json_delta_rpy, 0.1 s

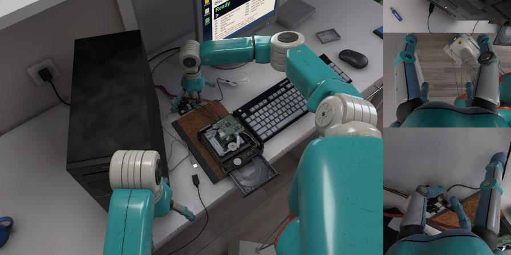R 432 -555 19, -1 4 -100, -72 70 3, 19, tips 0 -17 123, 90 0 114, 0 16 123, -96 0 108. L 417 -46 276, 0 0 -100, 0 -100 0, 126, tips 0 73 123, 73 0 123, 0 -73 123, -73 0 123. Camera 269 138 937, 14 -52 -84, -99 -16 -7

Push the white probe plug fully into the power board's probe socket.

{"right": {"position": {"x": -0.1, "y": 0.4, "z": -0.4}, "rotation": {"roll": 0.0, "pitch": 0.1, "yaw": 0.5}}}
